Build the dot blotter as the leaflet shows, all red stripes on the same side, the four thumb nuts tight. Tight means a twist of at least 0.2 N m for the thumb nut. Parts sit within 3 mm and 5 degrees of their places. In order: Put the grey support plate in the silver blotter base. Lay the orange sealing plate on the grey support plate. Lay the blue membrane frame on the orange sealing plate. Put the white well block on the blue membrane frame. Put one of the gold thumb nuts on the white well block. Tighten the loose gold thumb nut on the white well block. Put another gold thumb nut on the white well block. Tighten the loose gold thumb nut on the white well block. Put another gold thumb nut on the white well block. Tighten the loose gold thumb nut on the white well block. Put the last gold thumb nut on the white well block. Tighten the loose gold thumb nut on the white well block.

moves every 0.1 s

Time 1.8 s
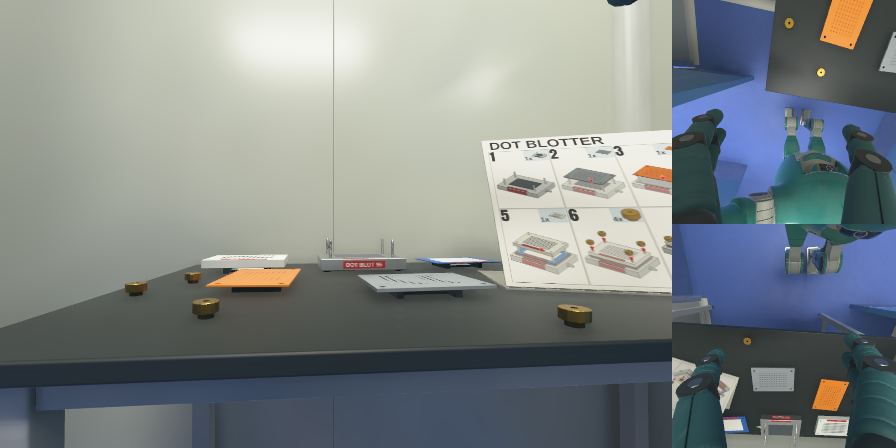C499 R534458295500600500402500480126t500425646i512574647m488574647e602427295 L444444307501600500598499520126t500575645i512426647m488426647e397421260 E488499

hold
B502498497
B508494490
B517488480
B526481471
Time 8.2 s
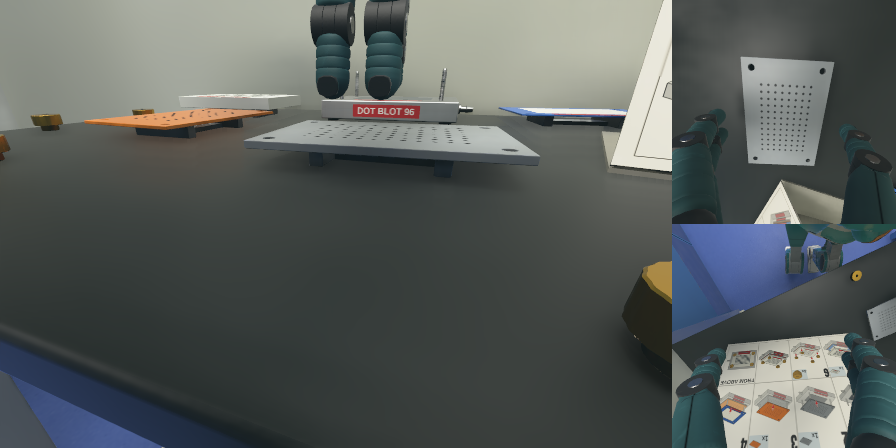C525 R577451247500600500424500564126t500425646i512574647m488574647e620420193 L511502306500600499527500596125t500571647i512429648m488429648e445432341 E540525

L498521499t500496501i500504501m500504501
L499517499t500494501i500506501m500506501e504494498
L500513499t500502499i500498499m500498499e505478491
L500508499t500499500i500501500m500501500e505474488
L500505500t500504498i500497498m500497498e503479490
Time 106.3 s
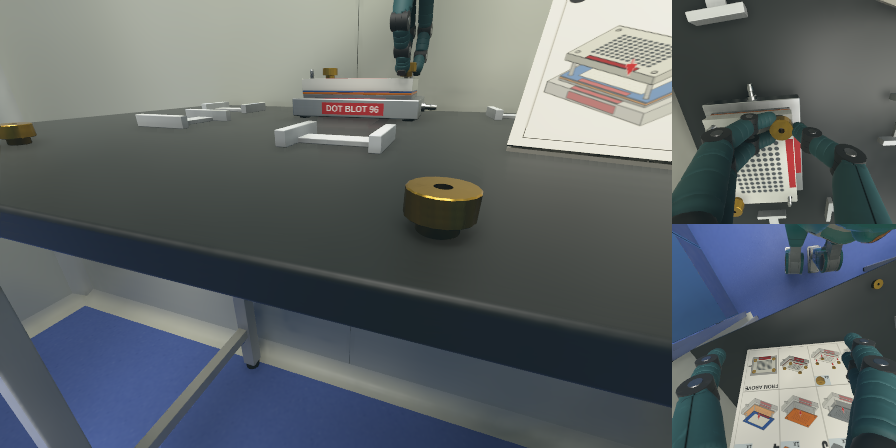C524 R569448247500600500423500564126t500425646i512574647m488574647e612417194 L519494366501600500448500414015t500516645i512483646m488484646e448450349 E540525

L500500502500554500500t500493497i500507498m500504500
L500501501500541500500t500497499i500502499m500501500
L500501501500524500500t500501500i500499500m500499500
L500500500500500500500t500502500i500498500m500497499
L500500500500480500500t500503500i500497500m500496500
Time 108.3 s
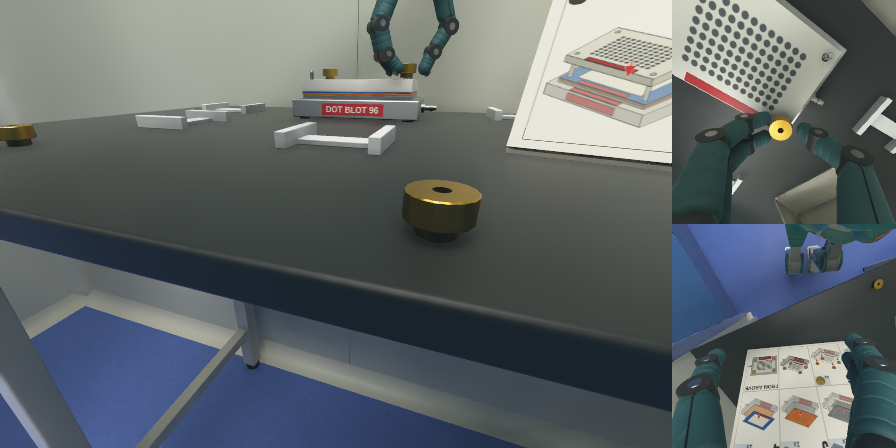C524 R569448247500600500423500564126t500425646i512574647m488574647e612417193 L521494367500600500598500520028t500523646i512478647m488479646e449448348 E540525

L499500501500444500500
L499499502500444500500
L499500502500445500500
L499500501500444500500
L499500500500443500500
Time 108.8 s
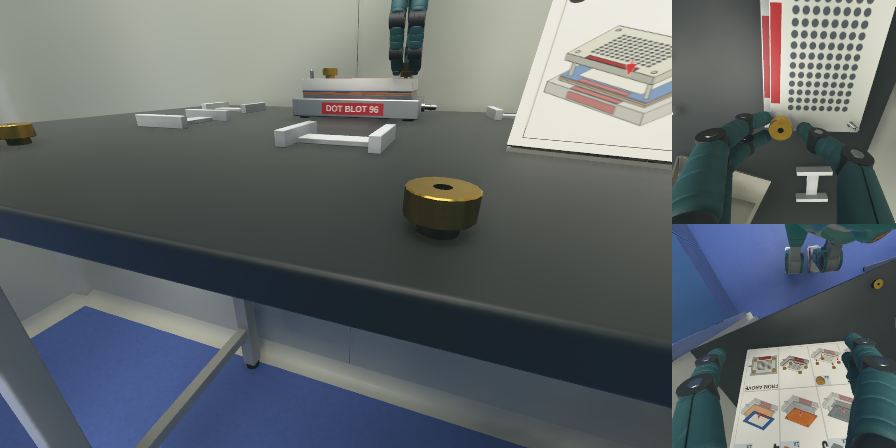C524 R569448247500600500423500564126t500425646i512574647m488574647e612417194 L520494368500600499521501598028t500523646i512478647m488479646e449447348 E540525

L499500500500444500500e498496499
L498500500500444500500
L498499500500444500500
L499500500500444500500t500495500i500504500m500503501
L499500499500444500500i500505500m500504501e499495499
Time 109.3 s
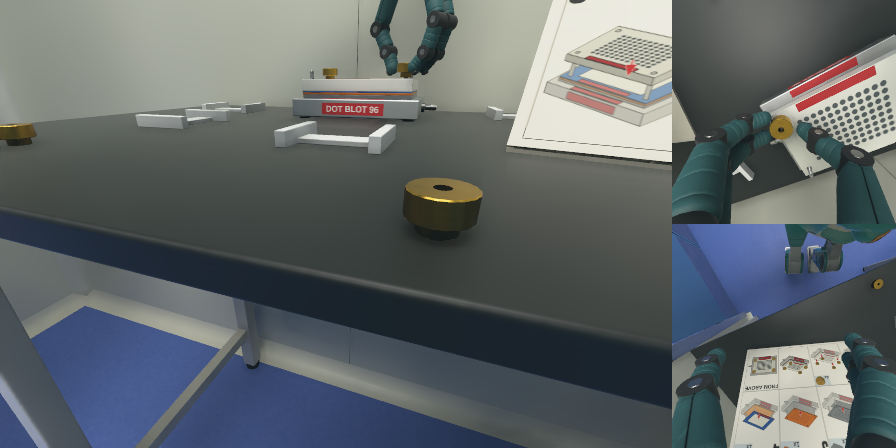C524 R569448247500600500423500564126t500425646i512574647m488574647e612417194 L520494368501600499426501567027t500522646i512479647m488479646e448445348 E540525

L499500499500446500500t500495500i500505500m500504500
L500499499500459499500t500495500i500505500m500506500
L500500499500475500500t500498499i500502499m500502499
L500500500500488500500t500494497i500504498m500504498
Lt500493497i500505498m500504498
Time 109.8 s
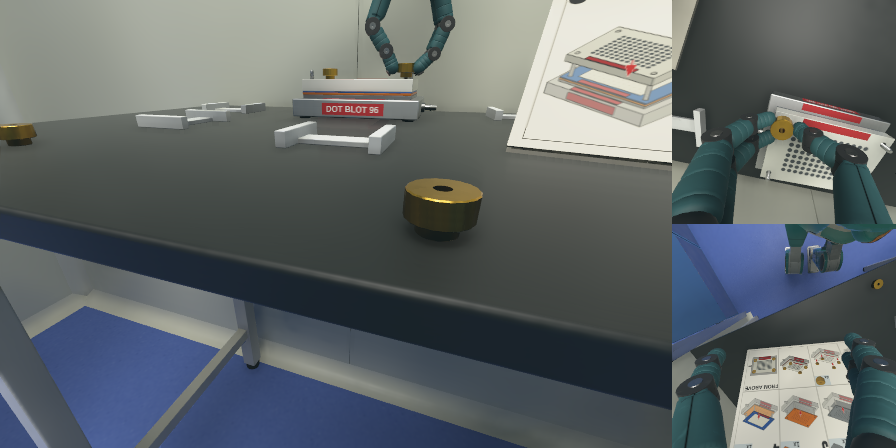C524 R569448247500600500423500564126t500425646i512574647m488574647e612417194 L519494367500600500401501510018t500518646i512483647m488483647e447444347 E540525

hold
Lt500493498i500505499m500504499
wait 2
L500500501500511500500
L500500501500525500500
L501500501500540500500
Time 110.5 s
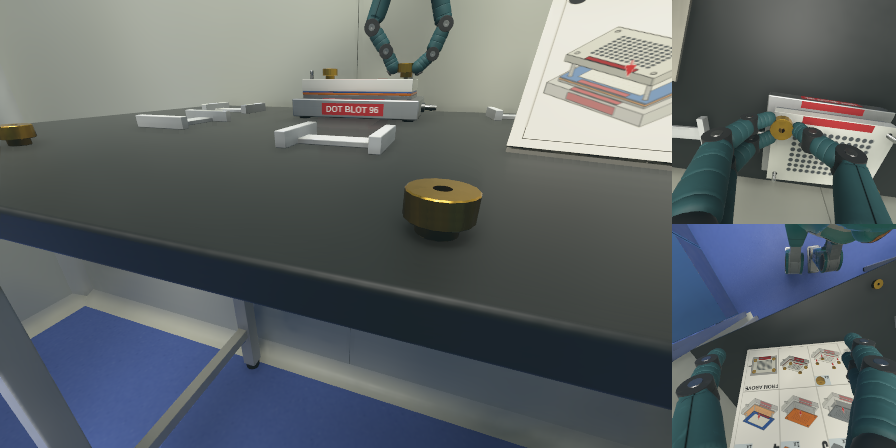C524 R569448247500600500423500564126t500425646i512574647m488574647e612417194 L519494367501600499404501527016t500516645i512483647m488484646e447445347 E540525

L501500501500550500500
L501500501500555500500i500506498m500505499e502499500
L502500501500557500500t500492496i500507497
L502500501501556500500t500491496i500508497m500506498
L502500500501557500500t500490496i500509497m500507498
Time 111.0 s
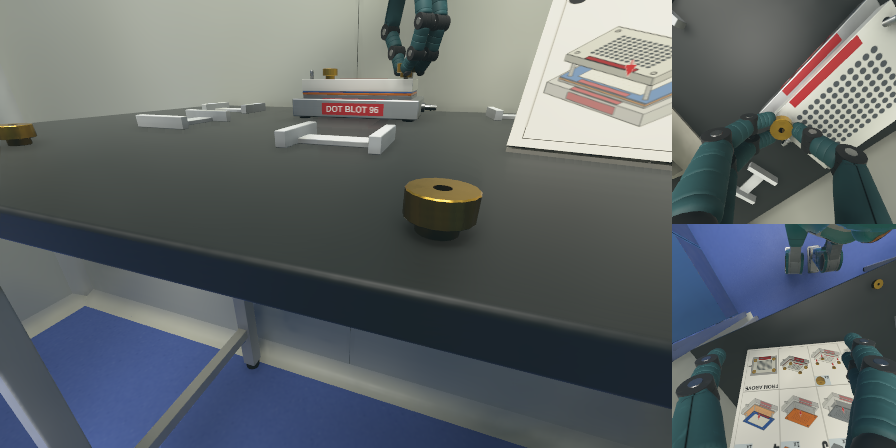C524 R569448247500600500423500564126t500425646i512574647m488574647e612417194 L520494368501600499470501595015t500516645i512483646m488484646e448446348 E540525

L502500500500556500500
L502500500500556500500
L501500499500556500500t500491497
L501500499500557500500e501500500
L501500499500557500500
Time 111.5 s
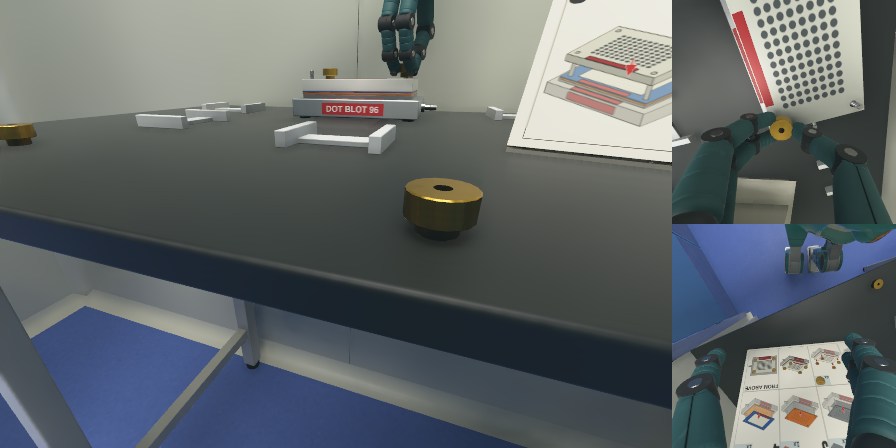C524 R569448247500600500423500564126t500425646i512574647m488574647e612417194 L521494367500600499560501580015t500516645i512483646m488485646e449447348 E540525

L501500499501556500500
L501500499501556500500
L500500499500556500500
L500500499500556500500
L500500499500556500500e500499500
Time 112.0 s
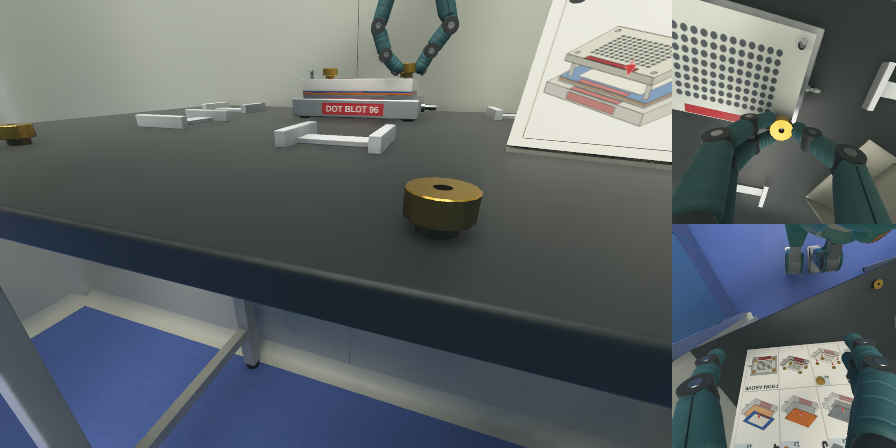C524 R569448247500600500423500564126t500425646i512574647m488574647e612417194 L521494367500600500598500478015t500516645i512483646m488484646e449449348 E540525

L499500499500557500500
L499500500500556500500
L499500500500557500500t500493497i500507497m500506498
L499500500500556500500t500491496i500508497
L499500500500556500500m500507497
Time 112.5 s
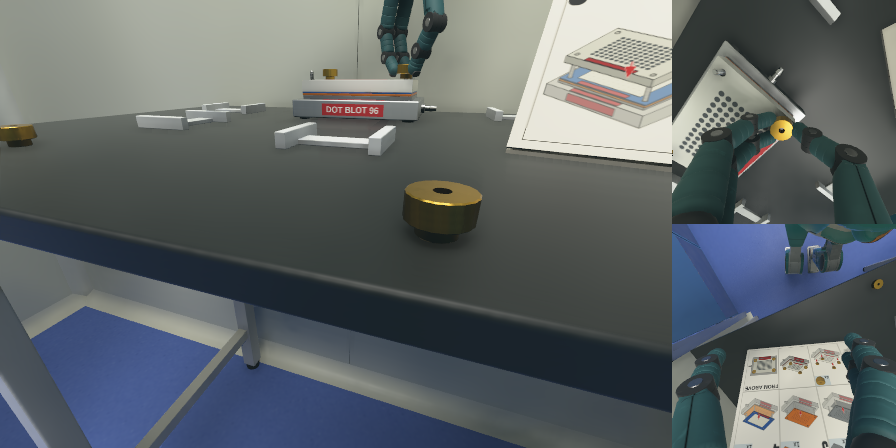C524 R569448247500600500423500564126t500425646i512574647m488574647e612417193 L520494366500600500529500404015t500516645i512484646m488485646e448450349 E540525

L499500500500556500500t500492497i500507498m500505498e500499500
L499499501500556500500t500491497m500506498
L499499501500556500500t500490496i500508497
L499500501500557500500
L499500501500554501500t500492497i500506498m500504498
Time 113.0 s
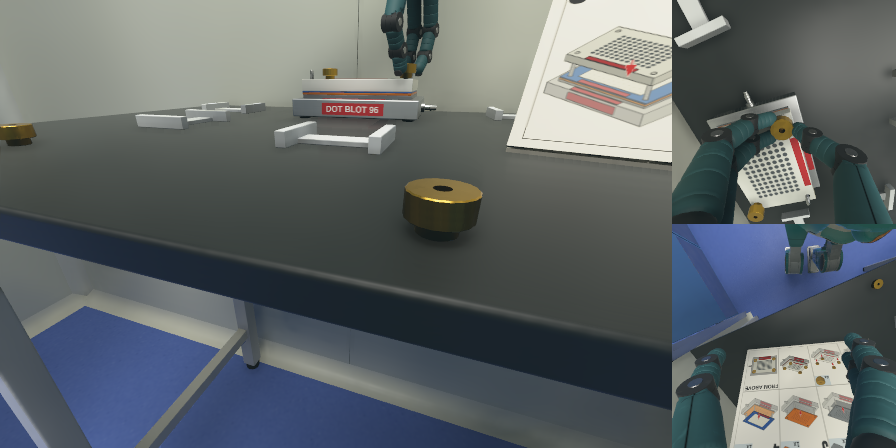C524 R569448247500600500423500564126t500425646i512574647m488574647e612417193 L520494366501600500440500420015t500516645i512484646m488485646e448451349 E540525

L500500501500541501500t500498499i500502499m500501499
L500500501500523500500t500501500i500499500m500499500
L500499500500501500500t500502500i500498500m500498500
L500499500500480500500t500503500i500497500m500496500e499496499
L501500499500462500500t500504500i500496500m500496500
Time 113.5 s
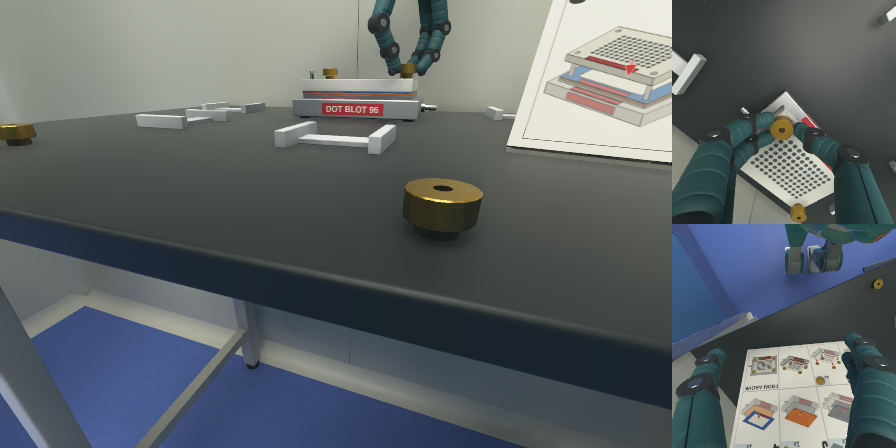C524 R569448247500600500423500564126t500425646i512574647m488574647e612417194 L519494367500600500415500447020t500519645i512481646m488483646e448451349 E540525

L500500499500449500500
L501500499500444500500t500503500i500498500m500498500
L501500499500443500500m500498500
L501500499500444500500e499496499
L501500500501444500500
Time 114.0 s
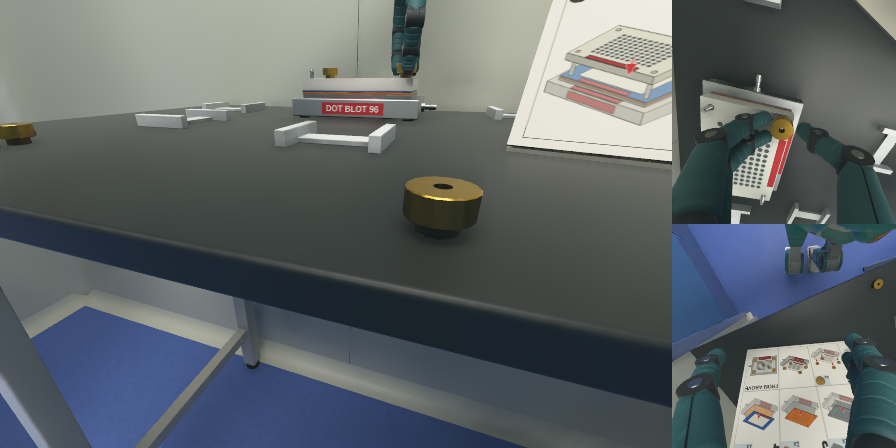C524 R569448247500600500423500564126t500425646i512574647m488574647e612417194 L520494366500600500499500400027t500523645i512478646m488479646e448450349 E540525

L502500500501444500500
L502501500500444499500
L501500501500444499500
L500500501500444500500e500495499
L501500501500444500500
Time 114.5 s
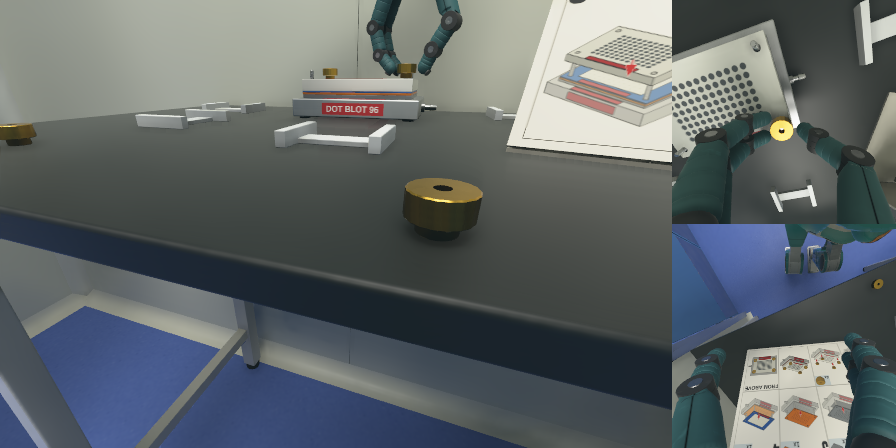C524 R569448247500600500423500564126t500425646i512574647m488574647e612417194 L520494366500600500586500449028t500523645i512478646m488478646e449449348 E540525

L501500501500443500500
L501500501500444500500
L500500501500444500500
L500500501500444500500
L500500501500444500500e499496499
